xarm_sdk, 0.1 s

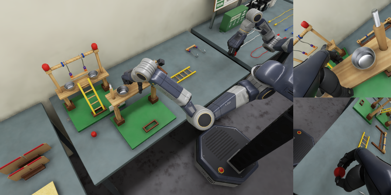R 385 -121 159, 0 -24 -97, 0 97 -24, 23, tips 14 26 124, 23 64 126, 6 65 125, -10 43 56, -22 42 51. L 476 605 254, -1 1 -100, -100 -2 1, 75, tips 15 -2 125, 24 -92 126, 6 -93 125, -10 -43 56, -22 -41 51. Base. Camera -29 901 951, 48 -35 -81, -60 -80 -1
right.set_servo_cartesian([384.5, -121.3, 158.7, -166.0, -0.2, 179.9])
right.set_gripper_position(206)
right.move_thumb(14.5, 26.2, 123.9)
right.move_index(23.4, 64.3, 125.5)
right.move_middle(6.0, 64.6, 125.1)
right.move_ring(-9.9, 42.6, 55.9)
right.move_little(-21.6, 41.5, 51.2)
left.set_servo_cartesian([475.5, 604.6, 254.5, 179.5, 0.6, -88.9])
left.set_gripper_position(668)
left.move_thumb(15.5, -2.1, 124.8)
left.move_index(23.5, -92.5, 125.6)
left.move_middle(6.3, -92.5, 125.5)
left.move_ring(-9.8, -42.8, 55.9)
left.move_little(-22.0, -41.5, 51.2)
base.move(0.0, 0.0, 0.0)

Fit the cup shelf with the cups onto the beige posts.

right.set_servo_cartesian([384.3, -121.6, 159.0, -166.1, -0.2, 179.9])
right.set_gripper_position(74)
right.move_thumb(15.2, 37.4, 121.1)
right.move_index(22.5, 58.9, 123.5)
right.move_middle(5.9, 57.5, 122.4)
right.move_ring(-10.1, 42.1, 56.2)
right.move_little(-21.2, 41.5, 51.3)
left.set_servo_cartesian([475.1, 604.7, 219.7, 179.6, 0.6, -88.9])
left.set_gripper_position(535)
left.move_thumb(15.7, -15.9, 124.9)
left.move_index(23.2, -84.8, 125.9)
left.move_middle(6.2, -86.4, 125.3)
left.move_ring(-9.9, -43.1, 55.8)
left.move_little(-21.2, -40.7, 51.9)
